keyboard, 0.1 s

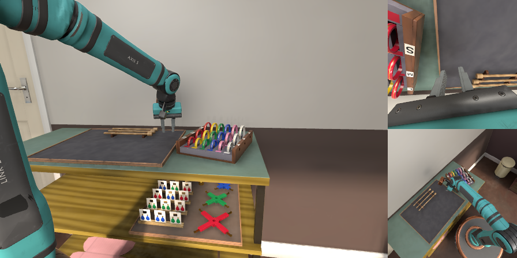R -116 240 877, -6 91 40, -99 0 -15, 29. Camera 314, -1 27 96, 100 3 0

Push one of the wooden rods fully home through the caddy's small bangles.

> a5 f1 w5 i1 q4
